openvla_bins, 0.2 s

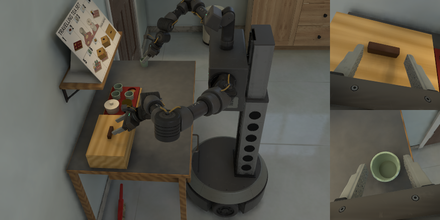R -135 -340 2242, -59 55 59, 9 -68 72, 63. L -235 80 1654, -78 40 48, 10 -68 72, 72. Base. Camera 2083, -6 -73 -68

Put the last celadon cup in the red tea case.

126 131 130 128 128 128 146 128 128 128 128 128 128 167 128 128 128
